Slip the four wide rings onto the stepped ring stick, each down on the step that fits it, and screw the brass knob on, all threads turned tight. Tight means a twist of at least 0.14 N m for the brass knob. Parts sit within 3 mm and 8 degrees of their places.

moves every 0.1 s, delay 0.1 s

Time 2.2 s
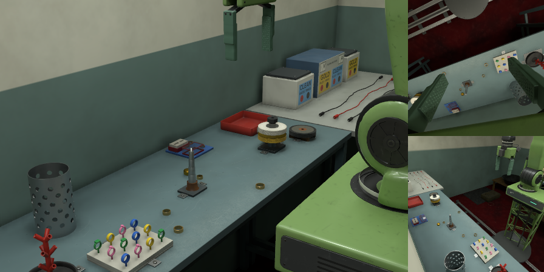C522 R522559495500600500431500428104e575407443

hold
B500500495
B500500484
B500500468
B500500453
B500500441
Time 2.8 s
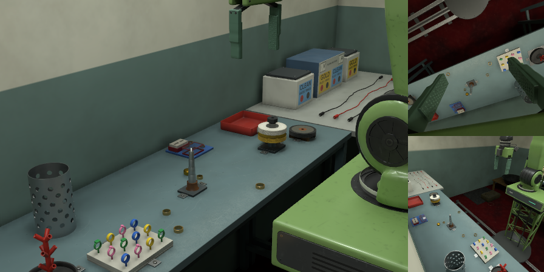C522 R527559499500600500426500432104e575407444

B500500434
B500500430
B500500431
B500500436
B500500444
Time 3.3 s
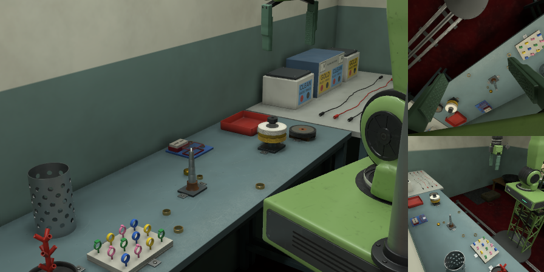C522 R547559514500600499412500453104e580407448

B500500456
B500500472
B500500488
hold
hold
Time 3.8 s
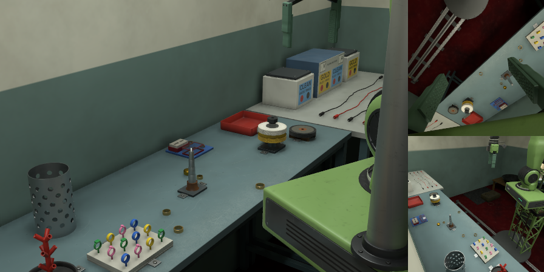C522 R557559519500600500407500464104e583407450

hold
hold
R494505500497504502500
R488511501494509504493
R481518504490513506500
R476521504488516507489
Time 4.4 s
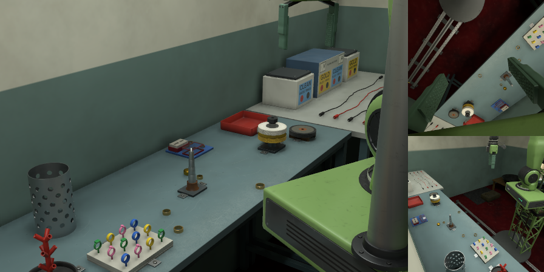C522 R555562519497600495405496469103e581407455

R471524507486520508500
R468526510486523509494
R467527515486524509500
R467527517486524509495
R469528521487524508500
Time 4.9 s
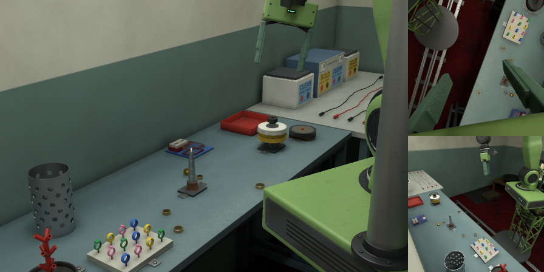C522 R539575523477594476403479510086e571413486

R471529524488525508494
R472530527488526507500
R474532530489526506495
R478535534490526505500
R482537536491527505494
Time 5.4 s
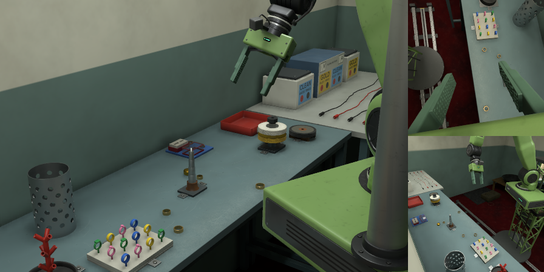C522 R525589535455584471419475553073e563428521

R485539538491527504500
R489542538492528503495
R494546539493528501500
R500549540493528500494
R505552539493528499500
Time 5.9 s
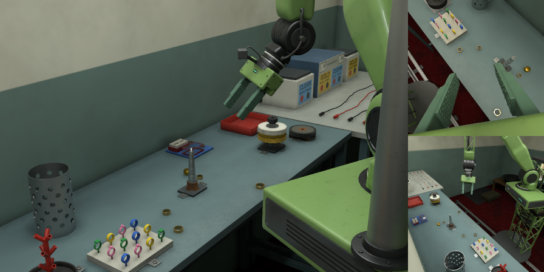C522 R517613557437577487462484591059e560450552

R510554537494528498495
R515555534495526497500
R518555530495525496497
R521552525496523495500
R522547520497521495500
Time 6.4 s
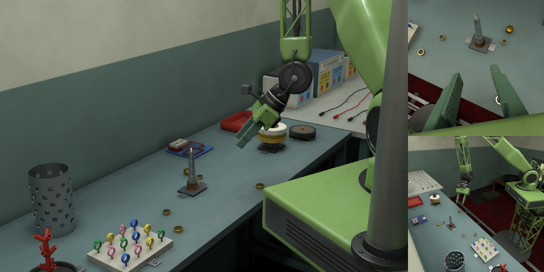C522 R522642576439579509510497599045e560477577

R522542515497518495500
R521538512497516495500
R519532508498513495500
R516526506498511496500
R513520504499509497500
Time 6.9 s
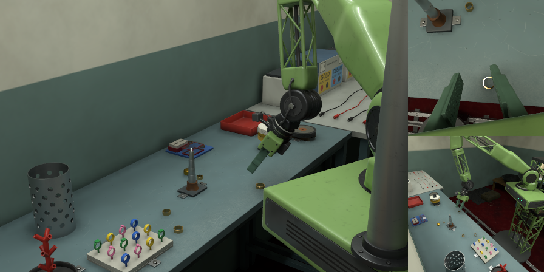C522 R533663583450584521539500592045e561497590

R510515502499506497500
R506508501
R502502500500501499500
R500500500
hold
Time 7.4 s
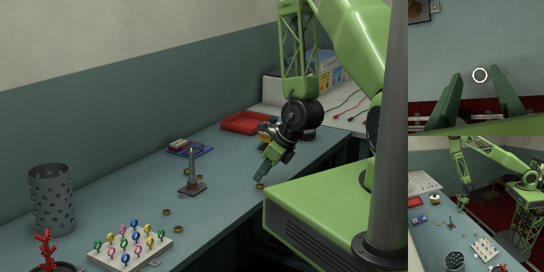C522 R538671585457587525550500587045e562503594

R500501501500500500496
R499506502
R497512503500500500494
R497513504
R497511503
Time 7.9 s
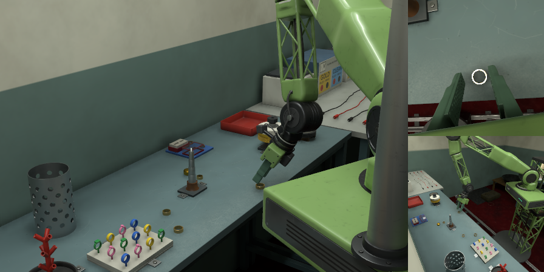C522 R538674585457587525550500587039e561506595

R499510501
R499510501
R500507501
R500504500
hold
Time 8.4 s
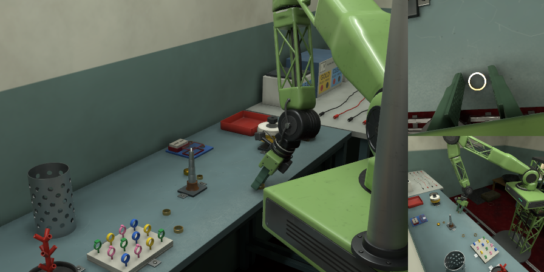C522 R537679586457587525550500587039e560512597

hold
R500501500500500500490
R500501500500500500490
R500501500500500500481
hold
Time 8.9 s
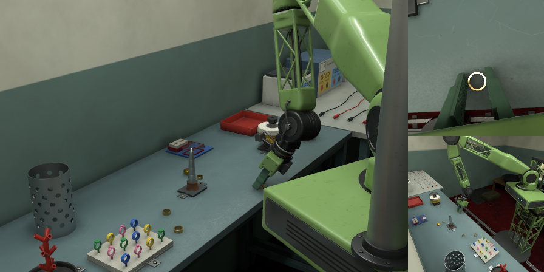C522 R537680586457587525550500587029e560512598

hold
hold
hold
hold
R496490500
R491479499
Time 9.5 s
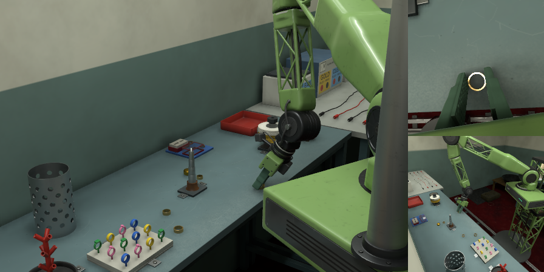C522 R537679586457587525550500587026e560513598

R481470498500498500500
R471467497500497500500
R465466497500497500500
R463466496500497500500
R462466496500497500500
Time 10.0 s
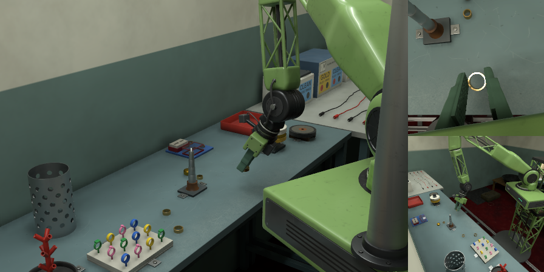C522 R523663585456587523546500589026e549495587

R461466496500497500500
R461466496500497500500
R462467497500496501500
R462467496500496501500
R462470496500497500500
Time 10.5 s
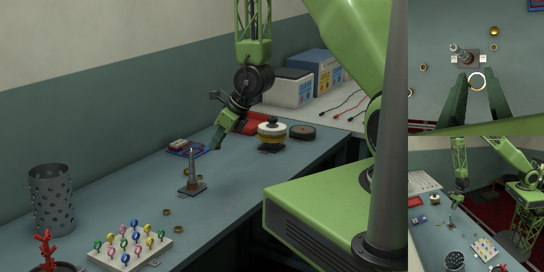C522 R502644584454586521541500591026e534476568

R462483496500496500500
R466499497500495500500
R479512499
R492515499500498501500
R499511499
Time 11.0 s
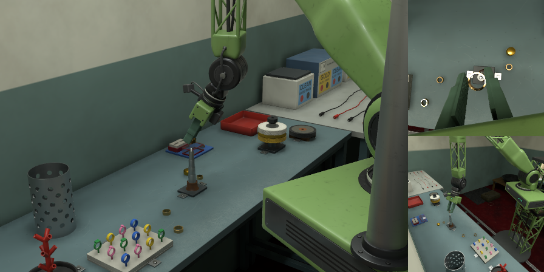C522 R487640582454587518535500594026e523471559

R501505500500500500500
hold
hold
hold
R499508503
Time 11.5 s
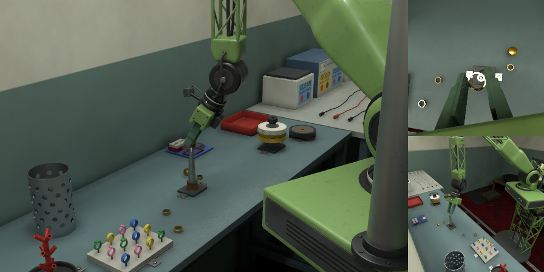C522 R486643582453586517535500594026e522473561

R498518505
R498530505
R500536502
R500535500
R500530500
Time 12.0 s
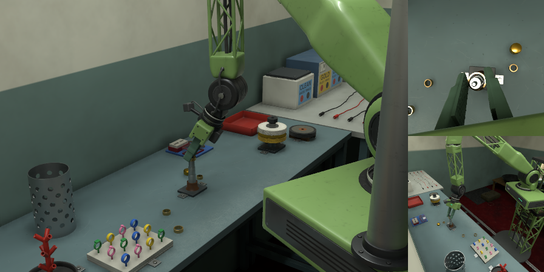C522 R486655583453587517535500594026e519484568

R500522500
R500515500
R500510500
R500508499
R500505500
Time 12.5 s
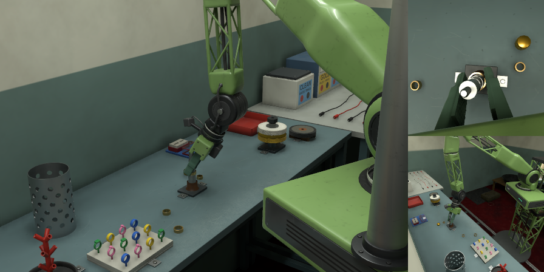C522 R486666583453586517535500594026e515496574

hold
hold
R500500500
R500501500
R500504500
R500508500
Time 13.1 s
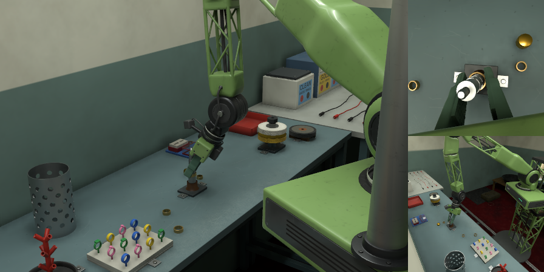C522 R486667583453587517535500594026e515497574

R500511500
R499511500
R499508500
R500504500500500500516
hold
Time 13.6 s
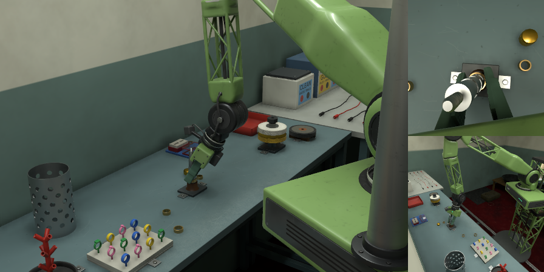C522 R486672583453587517535500594026e514502576

R500501500
hold
hold
hold
hold
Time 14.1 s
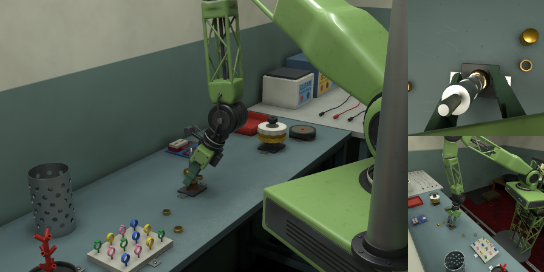C522 R486673583453586517535500594042e514502577

hold
R511500496500500500507
R522500490500500500513
R529499479498501499500
R528499467496501497497
R515498456496498497500
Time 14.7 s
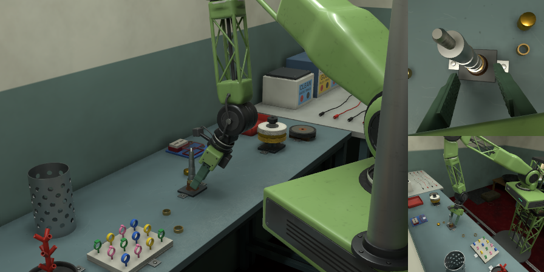C522 R492673580453587517535500594056e518502579

R500497449497496498488
R489498446498493498500
R484499447498492498500
R480500449499491498500
R477502450501490499500
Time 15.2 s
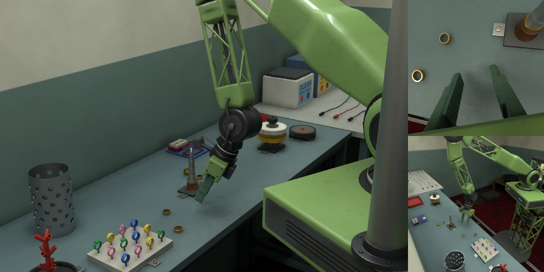C522 R495671555456589509528504596043e505503572

R475503454502489500500
R476503459502490500500
R480502469502492500500
R486501478501494500500
R493501490
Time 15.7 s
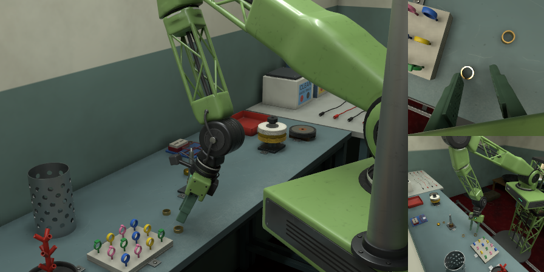C522 R481672529456590504510501600043e482507557

hold
hold
hold
R498505499500500500495
R497510499500500500492
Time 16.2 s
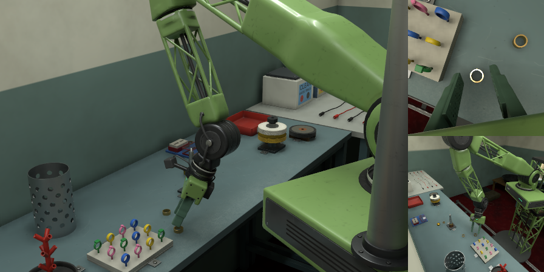C522 R479673527456590503507500600043e479508555

R496511499
R497509500
R499509500
R500510500
R500507500
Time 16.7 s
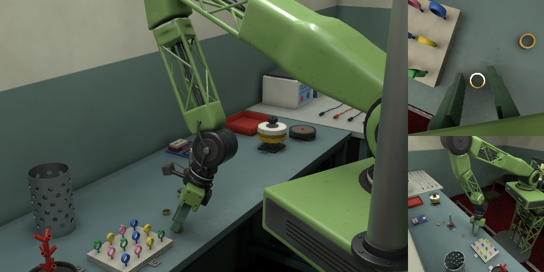C522 R478678526456590503507500600035e476513555

R499504500
hold
R500501500
R500501500500500500480
hold
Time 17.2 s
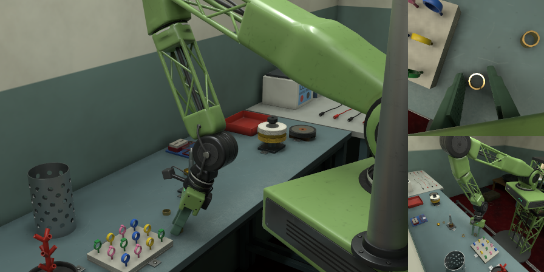C522 R478680526456590503507500600035e475516556

hold
hold
hold
hold
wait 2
R500489504
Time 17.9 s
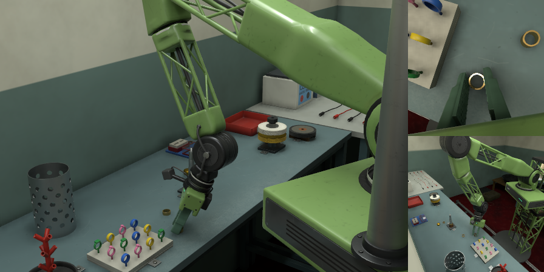C522 R478680526456590503507500600024e475516556

R501478511
R504470522500503500500
R504468533500505500500
R505466540500505500500
R506466543500505500500
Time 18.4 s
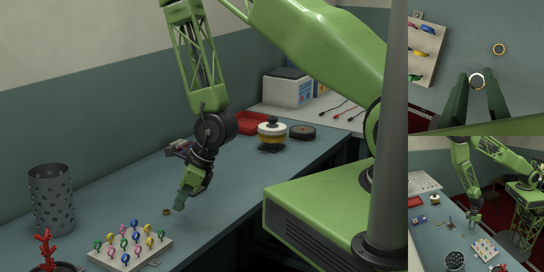C522 R479667538456590505512500599024e486501556

R505467543500506500500
R505468543501506500500
R505467543501505500500
R505468543500505500500
R505468543500505500500
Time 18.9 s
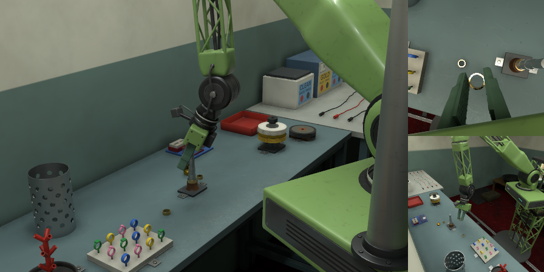C522 R482651558457590509521500598024e507478556

R505470543500506500500
R506481543500507500500
R506496539501507500500
R505510524501506500500
R503516508500504500500
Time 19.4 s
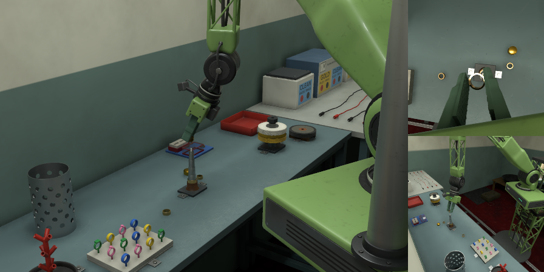C522 R486640583458590514533500594024e522468556

R501512501
hold
hold
hold
R500511500
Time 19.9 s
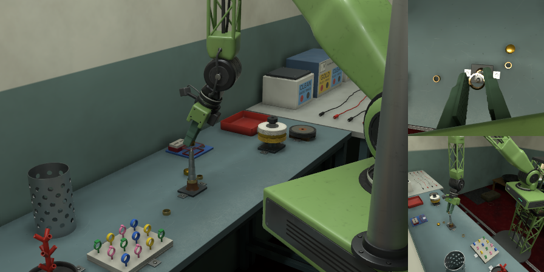C522 R486643583459590515535500594024e521472559

R500521500
R499530500
R500531500
R500525500
R500518500
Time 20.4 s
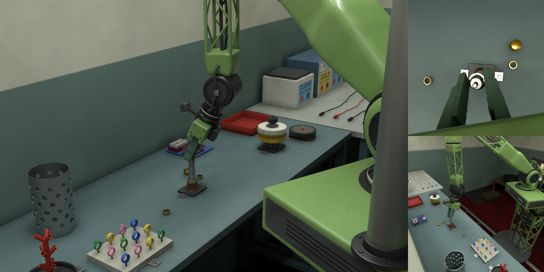C522 R486655583459590515535500594024e517483566

R500512499
R500510500
hold
R500502500
hold
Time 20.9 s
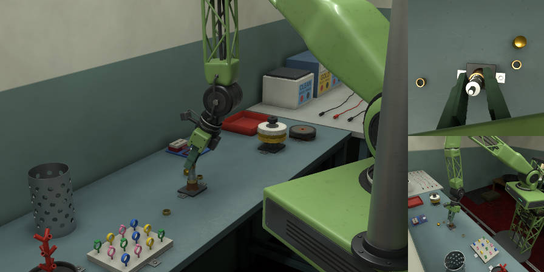C522 R486661583459590515535500594024e515489569

hold
R500504500
R500508500
R500511500
R500511500
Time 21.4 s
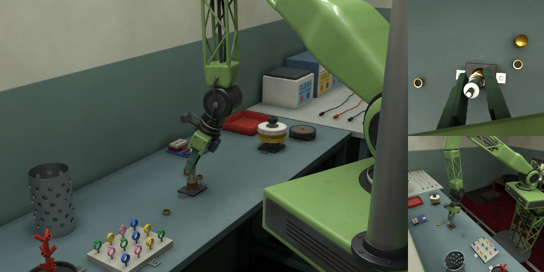C522 R486664583459590515535500594024e515491570

R500508500
R500504500500500500516
hold
R500501500
hold
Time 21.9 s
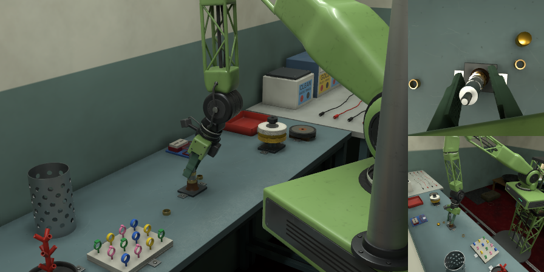C522 R486667583459590515535500594040e514494572

hold
hold
R508495497
R518490493500500500505
R527486487
R529487480
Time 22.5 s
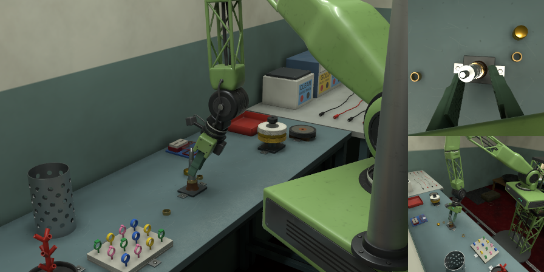C522 R492664581459590515535500594042e516492572

R519496469498500499496
R503507460496500498494
R484514459496499498500
R473515464498497499500
R466514469500496501500
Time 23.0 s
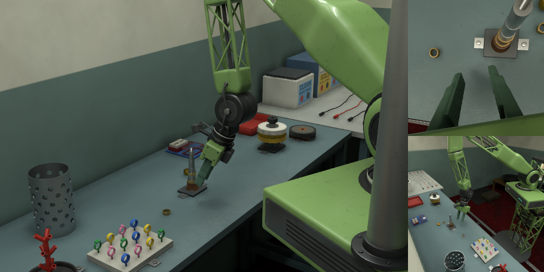C522 R494665563460591511534503594039e513492570

R462513474502496502500
R462511478502497502500
R464510482502497502500
R472508487502497501500
R481505491502498501500
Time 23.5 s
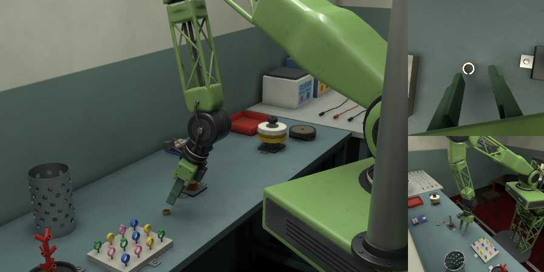C522 R474672551457590511528501596039e490501560

R491501496
hold
hold
R500500500
R499501500500500500497
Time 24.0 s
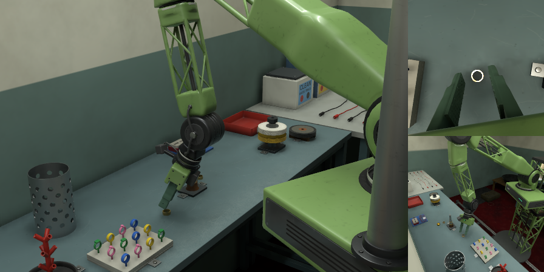C522 R470673549456589512527500596039e485502557

R498505500
R497509501500500500496
R497511501
R498510500
R499509500
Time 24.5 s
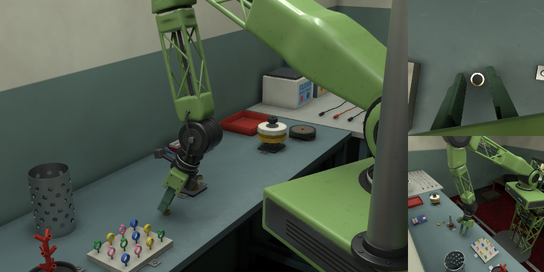C522 R469676549456589512527500596033e483506557

R499509500
R500507500
R500505500
hold
hold
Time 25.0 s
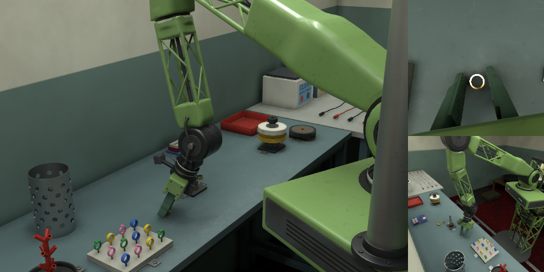C522 R469680549456589512527500596033e482510559

R500501500500500500479
hold
hold
hold
hold
hold
